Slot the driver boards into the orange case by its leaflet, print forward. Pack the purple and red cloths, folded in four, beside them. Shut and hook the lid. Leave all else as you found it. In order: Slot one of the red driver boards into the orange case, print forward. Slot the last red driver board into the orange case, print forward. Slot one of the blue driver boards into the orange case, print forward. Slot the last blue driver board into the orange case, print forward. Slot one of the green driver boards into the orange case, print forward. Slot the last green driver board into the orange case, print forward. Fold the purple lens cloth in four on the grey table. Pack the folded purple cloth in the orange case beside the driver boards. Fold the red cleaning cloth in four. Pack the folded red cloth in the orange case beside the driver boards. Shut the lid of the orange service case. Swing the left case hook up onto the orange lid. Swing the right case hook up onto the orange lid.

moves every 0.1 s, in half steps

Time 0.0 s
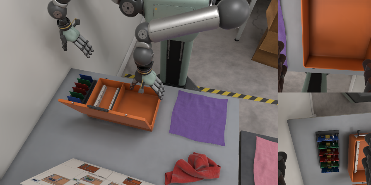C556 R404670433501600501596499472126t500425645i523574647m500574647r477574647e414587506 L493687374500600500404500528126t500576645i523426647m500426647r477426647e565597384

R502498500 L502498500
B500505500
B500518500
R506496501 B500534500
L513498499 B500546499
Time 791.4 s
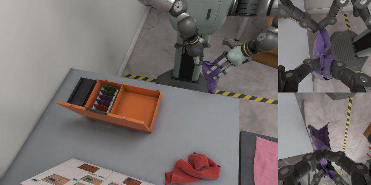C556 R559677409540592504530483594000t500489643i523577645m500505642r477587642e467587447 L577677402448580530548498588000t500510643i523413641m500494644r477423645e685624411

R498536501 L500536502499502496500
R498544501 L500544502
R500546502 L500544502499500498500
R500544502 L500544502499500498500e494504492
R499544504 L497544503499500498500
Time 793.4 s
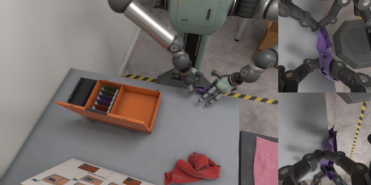C556 R555712393539592500530488595000t500489643i523577645m500505643r477587642e472605430 L573712386452584525547501588000t500510643i523413641m500494644r477423645e674632398

R487504466496500501500 L487504468498496500500e483494486
R489502469496502501500 L488502471498496500500e484494488
R490502473496502501500 L490500473498496500500e482494490
R491502477496500501500 L491500475498496500500
R490500479 L493500478
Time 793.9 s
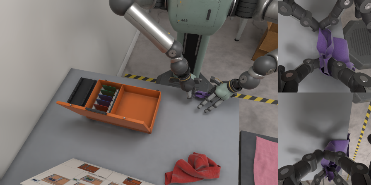C556 R552713385538592496530491595000t500489643i523577645m500505643r477587642e473607429 L570713378451585522544502590000t500510643i523413641m500494644r477423645e670630395

R492500482498500501500 L494500482498498500500
R493500484 L493500486
R496498489 L494498488500498500500
R496498493498500500500 L496498491500498500500
R495498495 L497498495
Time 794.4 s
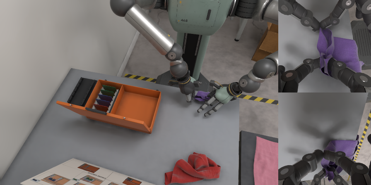C556 R551713380537593495530493595000t500489643i523577645m500505643r477587642e474607428 L569713373451585521543502590000t500510643i523413641m500494644r477423645e668631393

R497498497 L497498497
hold
hold
hold
hold
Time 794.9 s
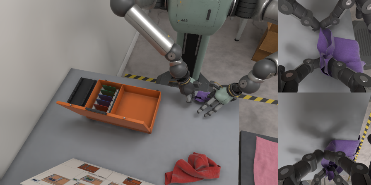C556 R551713380538593495530493595000t500489643i523577645m500505643r477587642e474607428 L568713373451585521542502591000t500510643i523413641m500494644r477423645e667631393

hold
hold
hold
hold
hold
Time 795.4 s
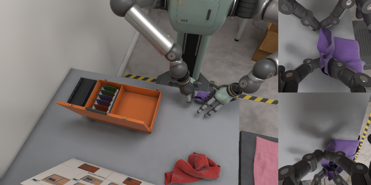C556 R551713380538593495530493595000t500489643i523577645m500505643r477587642e474607428 L568713373451585521542502591000t500510643i523413641m500494644r477423645e667631393

hold
hold
hold
hold
hold
